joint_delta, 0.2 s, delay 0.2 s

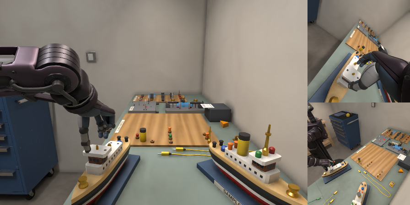R joints 82 124 -83 90 127 -70 -62, 215 -553 161, 2 1 -100, 92 39 2, 54, tips 13 6 105, 19 73 105, 5 73 105, -9 34 55, -18 33 50. Torso joints 650. Base. Camera -14 -900 357, 77 58 -26, 60 -80 -1

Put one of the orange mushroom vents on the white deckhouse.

R501500509498499491504501t500500500i500500500m500501500r500500500l500500499 T503 B500500500
